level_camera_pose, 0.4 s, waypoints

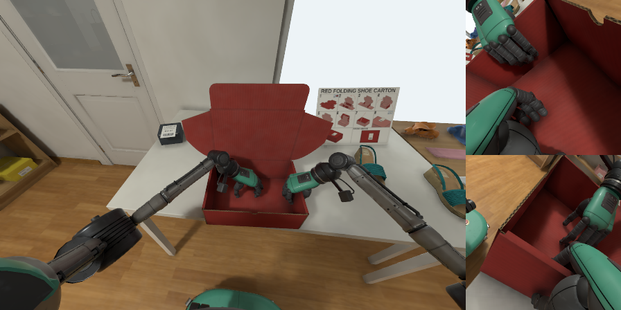R 223 535 314, 6 100 -2, -99 6 11, 6, tips 15 33 124, 20 53 125, 5 54 125, -12 55 121, -28 54 109. L 53 559 360, 0 100 2, -100 0 1, 58, tips 23 -10 125, 22 -82 125, 4 -82 125, -13 -83 121, -28 -85 109. Base. Head 7 39. Camera 1357, -1 69 73, 100 1 0
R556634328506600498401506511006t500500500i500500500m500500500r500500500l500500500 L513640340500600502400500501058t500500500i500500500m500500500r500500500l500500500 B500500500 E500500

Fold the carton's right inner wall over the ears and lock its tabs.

R557633338505600498401505512000t502512497i500494497m500496498r500499499l501498500 L514641350501600502400500502057t489499500i499500501
